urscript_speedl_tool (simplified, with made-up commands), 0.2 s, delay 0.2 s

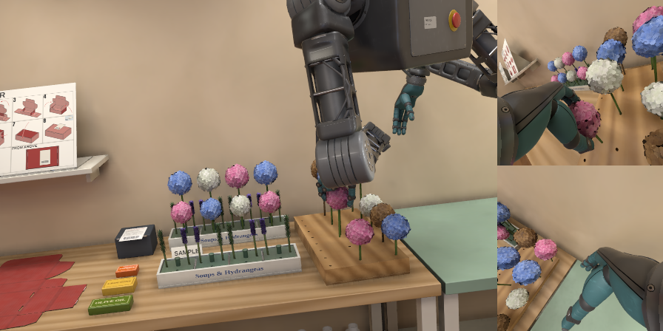R 487 277 1638, -19 83 -52, -20 48 85, 96, tips 15 -12 123, 21 106 124, 4 106 125, -13 107 122. L 207 424 1363, -10 99 9, 72 13 -68, 63, tips 15 -6 124, 24 -84 125, 6 -83 125, -10 -42 61. Base. Camera 617, -2 21 98, 99 11 0

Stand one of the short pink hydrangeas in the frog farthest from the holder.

right: speedl(in_tool([0.000, 0.000, 0.000, 0.00, 0.00, 0.00]), a=5)
right: rq_move(0)
right: set_thumb([0.000, 0.000, 0.000])
right: set_index([0.000, 0.000, 0.000])
right: set_middle([0.000, 0.000, 0.000])
right: set_ring([0.000, 0.000, 0.000])
left: speedl(in_tool([-0.153, -0.150, 0.003, 0.03, -0.03, -0.38]), a=5)
left: rq_move(129)
left: set_thumb([0.000, 0.000, 0.000])
left: set_index([0.000, 0.000, 0.000])
left: set_middle([0.000, 0.000, 0.000])
left: set_ring([0.000, 0.000, 0.000])
set_base([0.000, 0.000, 0.00])
